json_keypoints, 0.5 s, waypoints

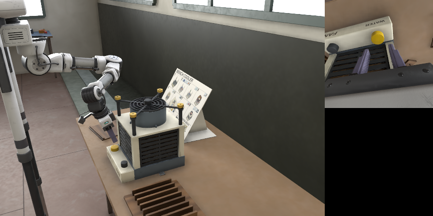R 481 -286 116, 31 -1 -95, 2 100 0, 45. Base. Camera 214 -1379 725, 39 83 -40, 90 -43 -2
{"arm": {"points": [444.3, -285.4, 230.5, 480.8, -318.6, 116.4, 481.9, -253.8, 116.3]}, "base": [0.0, 0.0, 0.000]}

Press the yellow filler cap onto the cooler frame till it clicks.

{"arm": {"points": [444.6, -285.0, 297.6, 480.9, -330.5, 183.5, 482.3, -240.7, 183.5]}, "base": [0.0, -0.1, 0.000]}
